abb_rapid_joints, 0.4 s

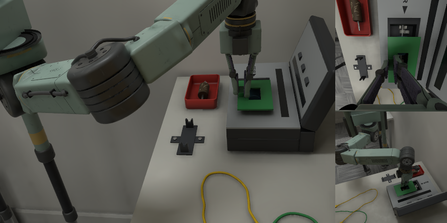R joints 41 107 -78 102 -71 98 -26, 691 108 106, 0 0 -100, 100 0 0, 11. Torso joints 522. Camera 710 -659 544, -21 82 -54, 98 17 -12
MoveAbsJ [40.6,106.7,-77.9,102.0,-70.9,98.2,-25.6], vmax, fine, tool0;
g_MoveTo 10.9;
Set_torso [522.5];

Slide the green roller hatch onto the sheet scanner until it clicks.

MoveAbsJ [35.3,106.8,-79.7,100.5,-71.5,96.7,-22.3], vmax, fine, tool0;
g_MoveTo 0.0;
